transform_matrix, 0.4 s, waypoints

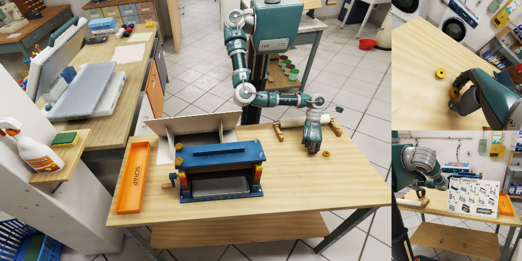R 450 177 835, 3 0 -100, 99 -17 3, 35, tips 15 22 124, 24 73 126, 6 72 125, -10 42 61, -22 41 55. Base. Camera 1090 -277 1630, -70 -10 -71, -4 99 -10
matrix: 0.167 0.986 0.026 0.450 0.986 -0.167 0.000 0.177 0.005 0.026 -1.000 0.835; gripper: 0.035; thumb: 0.015 0.022 0.124; index: 0.024 0.073 0.126; middle: 0.006 0.072 0.125; ring: -0.010 0.042 0.061; little: -0.022 0.041 0.055
base: 0.000 0.000 0.000

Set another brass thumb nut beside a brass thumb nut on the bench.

matrix: 0.167 0.986 0.027 0.450 0.986 -0.167 -0.001 0.177 0.004 0.027 -1.000 0.844; gripper: 0.043; thumb: 0.015 0.016 0.124; index: 0.024 0.074 0.125; middle: 0.006 0.073 0.126; ring: -0.010 0.042 0.064; little: -0.022 0.041 0.057
base: 0.000 0.000 0.001
